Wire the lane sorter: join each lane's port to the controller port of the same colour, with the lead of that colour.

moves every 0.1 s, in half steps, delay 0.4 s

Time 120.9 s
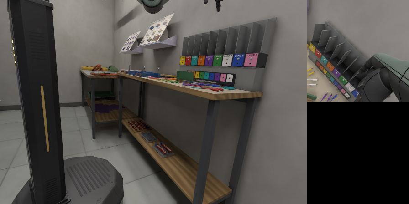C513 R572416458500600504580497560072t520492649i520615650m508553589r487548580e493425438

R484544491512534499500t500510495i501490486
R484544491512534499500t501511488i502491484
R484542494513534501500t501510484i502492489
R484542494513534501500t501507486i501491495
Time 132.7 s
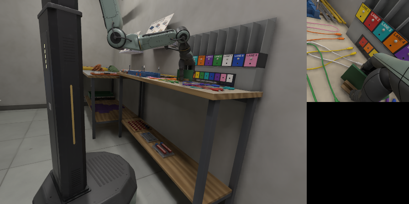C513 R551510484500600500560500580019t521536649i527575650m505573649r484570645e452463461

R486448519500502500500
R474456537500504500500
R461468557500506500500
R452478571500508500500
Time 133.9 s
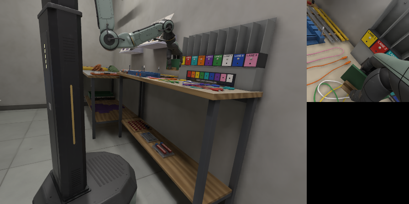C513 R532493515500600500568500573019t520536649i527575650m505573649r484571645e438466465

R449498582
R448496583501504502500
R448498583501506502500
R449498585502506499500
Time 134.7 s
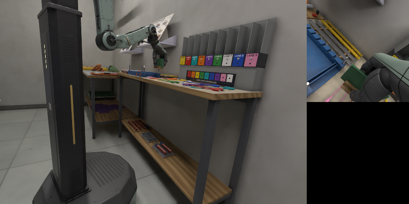C513 R508493553501600500575500566019t520536649i527575650m505573649r484571645e435466469

R448498583501506502500
R452498578502504499500
R455500573502504499500
R463512559501504502500
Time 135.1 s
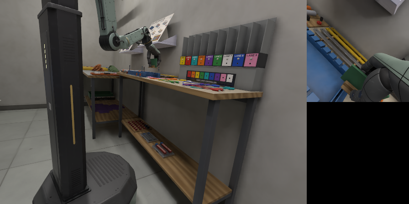C513 R497492572500600500578500562019t520536649i527575650m505573649r484571645e438465479

R474528544501504502500
R485544527
R492556510
R497554502
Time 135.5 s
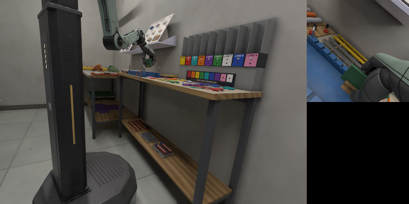C513 R487493588500600500581500559019t520536649i527575650m505573649r484571645e438462489

R499544498
R501532497
R502522499
R500514500
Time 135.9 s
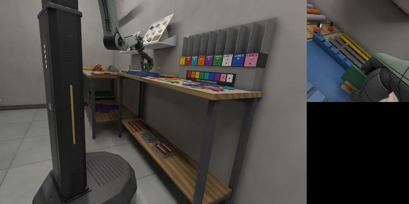C513 R485505592500600500581500558019t520536649i527575650m505573649r484571645e438462490

R500510500
R500506500
R500502500
hold
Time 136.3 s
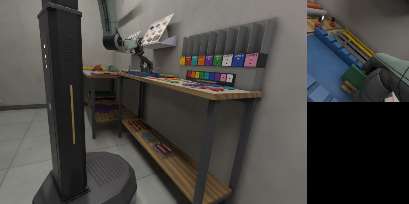C513 R485510592500600500581500558019t520536649i527575650m505573649r484571645e437462489

hold
Rt498511497i500493498m500498500r500498499
R500502500t500503500i500498500m500499500r500499500
Rt500499500i500501500m500501500r500501500
hold
Ri500502500m500501500r500501500
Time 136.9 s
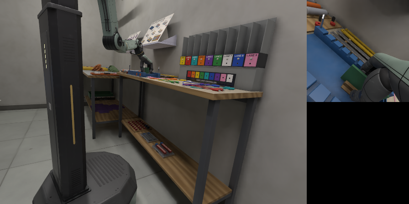C513 R485511592500600500581500558019t520536649i527575650m505573649r484571645e437463488

Rt500499500m500501500r500501500
Rt500497500i500504500m500504500r500504500
Rt500493500i500507500m500510500r500509500
Ri500507500m500513500r500512500
Rm500511500
Rm500505500
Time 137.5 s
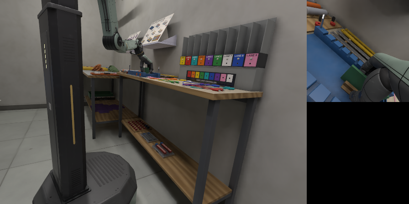C513 R485511592500600500581500558023t520533649i527577650m505575649r484573645e437463488

Rm500504501
Rt499500500m500504502
hold
hold
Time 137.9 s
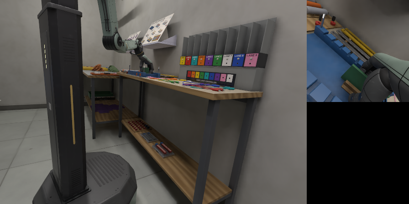C513 R484512591500600500581500558038t520527649i527584650m505584649r484585645e437463488

hold
R504494502
R504476502
R503452501
R500432500m500501500
R499420498m500498499
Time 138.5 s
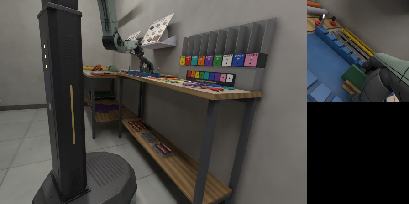C513 R485511592500600500581500558039t519527649i527584650m505585650r484585646e437463488

R501416494
R509420484500498500500m500498500
R521436467503490505500
R532452447506484508500m500499500
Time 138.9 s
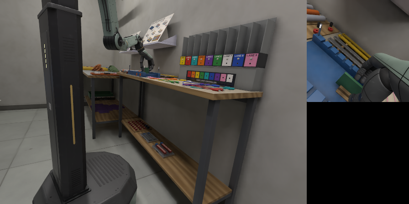C513 R485497592500600501581500558040t519527649i527584650m505587650r484585645e438462490

R539464433508482509500
R540472427508482509500
R538474428508482509500
R537474434507482507500
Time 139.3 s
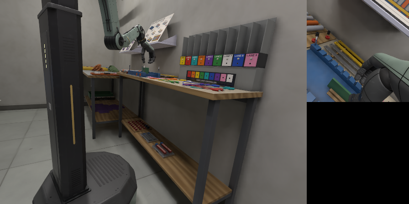C513 R489482585497600503577500564039t519527649i527584650m505585650r484585645e440462488

R532478444506486506500
R526484456504490507500
R513492477502494503500
R504498495
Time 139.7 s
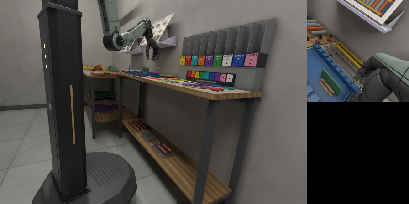C513 R497476569490599510567500574039t519527649i527584650m505585650r484585645e442464479

hold
hold
Ri500501501
Rt500495501i499508502m500494497r500498499
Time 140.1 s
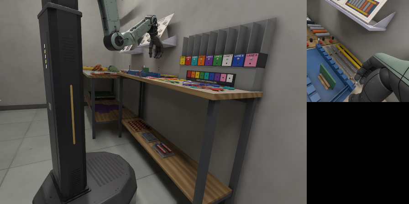C513 R501474563487598512563499578039t519527649i527584650m505585650r484585645e443464477

Rt500483502i497521503m501479483r501483490
Rt500470500i495529500m502468459r502466468
Rt500467497i494530496m502478455r503467446
Rt501477497m502491462r502482452
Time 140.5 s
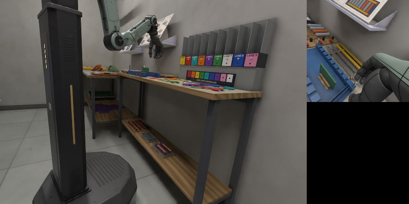C513 R500474563487598511563499578040t519526649i527587651m505583649r484585645e443464477

Rm501498483
Rm500498492r500501488
Ri500501500m500500496
Rr500501497
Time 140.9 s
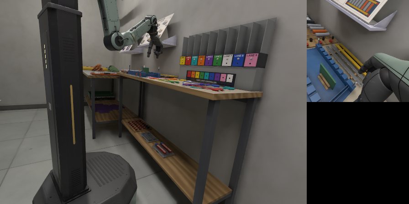C513 R500474563487599511563499578078t519491648i520622649m508553599r486547592e443464477

hold
R504502495501498502500t500506501i500498501
R512508482502496506500t500510501i500495501
R520514472503492508500t500512501i500492501
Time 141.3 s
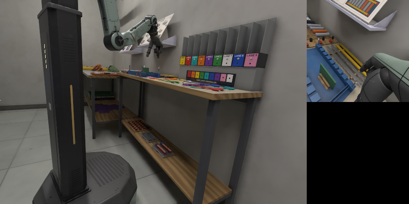C513 R500474563487599511563499578082t520487648i520625648m508552590r486548580e443464477

R524516467504490507500t500511500i500491501
R525518466506492508500t499510500i499491500
R525518466504492509500t499510500i499490500
R524518467504492509500t500509496i500490500
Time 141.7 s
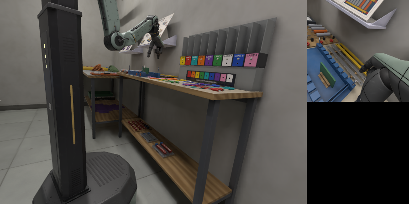C513 R503475560483598512560500580069t520497649i520618650m508553589r487548580e444464476

R524518467506490508500t501510489i501490495
R524518464504490507500t502510484i501490489
R524516464503492508500i501490484
R524516467504492509500t501506490i502491486
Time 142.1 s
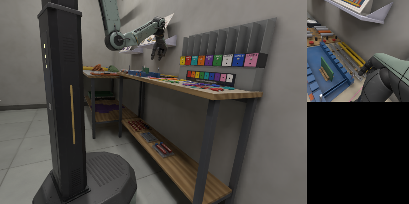C513 R508479552476596515555501584050t519510648i519606650m508553589r487548580e446464474

R524516467506490508500t501507495i502491492
R525518466504490509500t501510497i502491497
R525518466503492508500t500510499i501491499
R524518467503492508500t500506500i501490500
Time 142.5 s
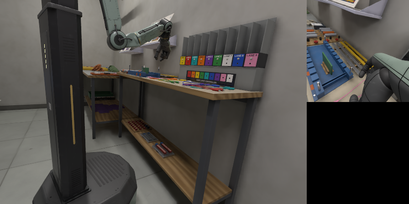C513 R513483545468593516548501588031t522521632i521591634m508553589r487548580e449464472

R524520467504490509500t500503500i501495500
R522522468506490508500t500504500i501495500
R523524470504492507500t500505500i500499500
R521528471503492508500t500498499i500496499m500500499r500500499
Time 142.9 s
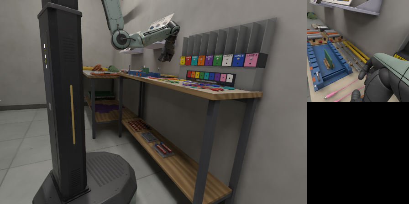C513 R518487537461591517542501591014t522532629i523579631m508552589r487548580e454463471

R519530475502494506500t500498500i500498500m500500501
R519532478t500501500m500500501
R517534479t500504500
R515536480t500505500r500500501
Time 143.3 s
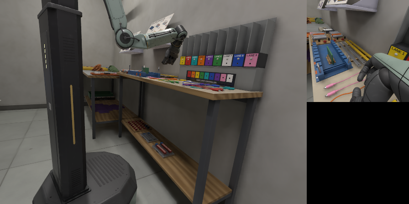C513 R523492530454587518535500594008t522536629i524575631m508552589r487548580e461461470

R513538484t500502499i500497499m500500499r500501500
R512540485t500499500i500500499
R513538487
R509530489t500501500i500501500
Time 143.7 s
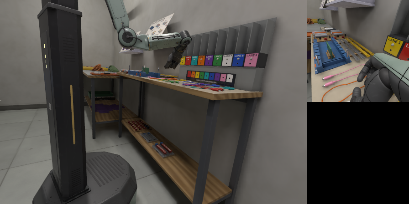C513 R527500525453586517534500594006t522538629i524574631m508552590r487548579e463460469

R506514494t500502500m500500501r500499501
Ri500500501
hold
hold
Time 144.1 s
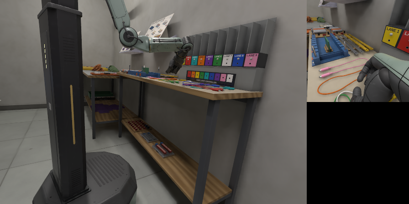C513 R529508522453586517534500594006t522537629i524573630m508552589r487549579e465459469

R498516501
R498532504
R498538504
R497536502
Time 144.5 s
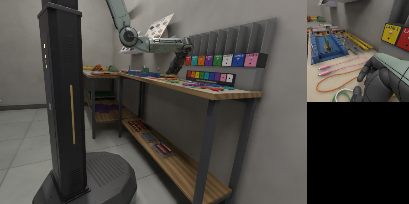C513 R529509522453587517534500594004t522539629i524573631m508552590r487548580e465459468

R497530502
R497522502
R498512501
hold
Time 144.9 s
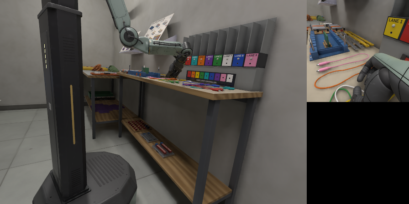C513 R529516523453586517534500594004t522539629i524573631m508552590r487548580e465459469

hold
hold
Rt499499501
Rt499503501i500496500
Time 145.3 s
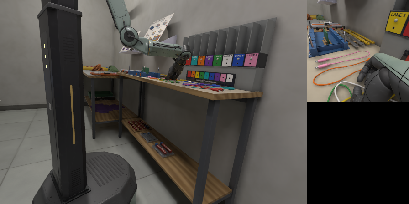C513 R529519523453587517534500594004t523539628i524573631m508552590r487548580e466459469

Ri500495500
Rt499504500i500495500
R498506501t499504500i500495500
Ri501495500
Rt499504500i501495500
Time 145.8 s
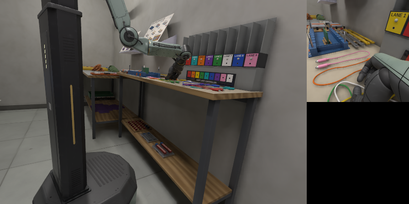C513 R529519523453587517534500594003t523540629i524571631m508552590r487548580e466459469

Rt499504500i501495499
Rt499504500i501495499
Rt498504500i500496499
Rt499500500i500499500
